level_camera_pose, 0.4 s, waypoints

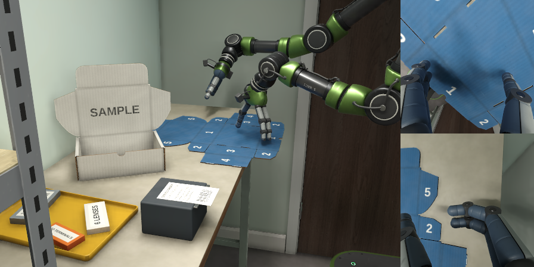R 32 415 1626, -45 89 -3, 13 10 99, 68, tips 0 -104 126, 12 -19 120, -12 -20 120. L 172 446 1292, -7 100 -5, -52 1 85, 126, tips 0 75 145, 12 -74 147, -12 -74 147. Base. Camera 1279, 0 33 94, 100 0 0
R508604657455589497513510599068t500500500i500500500m500500500 L543611573493600495448501585126t500500500i500500500m500500500 B500500500

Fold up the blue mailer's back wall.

R509612657453588504518506598066i500498492m500498492 L544616573476597501449486585126
